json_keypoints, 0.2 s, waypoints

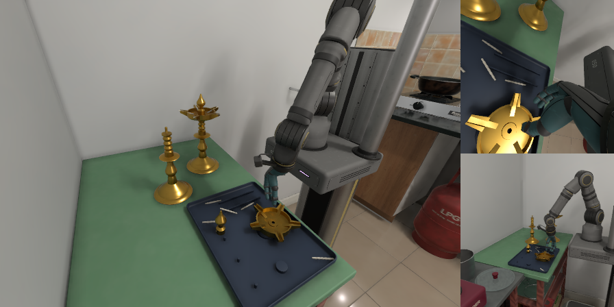R 320 133 63, 17 35 -92, -39 -84 -39, 40, tips 12 13 105, 18 66 105, 3 66 105. Base. Camera 664 483 467, -44 -76 -48, -88 48 4
{"arm": {"points": [299.8, 90.0, 173.5, 331.3, 157.6, 74.8, 308.1, 107.4, 51.3], "thumb": [12.1, 13.0, 104.8], "index": [17.5, 65.6, 104.9], "middle": [3.5, 65.7, 105.2]}, "base": [0.0, 0.0, 0.000]}

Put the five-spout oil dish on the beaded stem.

{"arm": {"points": [300.4, 88.8, 161.2, 330.1, 152.5, 60.7, 310.6, 110.1, 40.8], "thumb": [13.1, 20.0, 104.7], "index": [17.5, 59.6, 105.9], "middle": [3.5, 59.2, 105.2]}, "base": [0.2, -0.1, 0.000]}
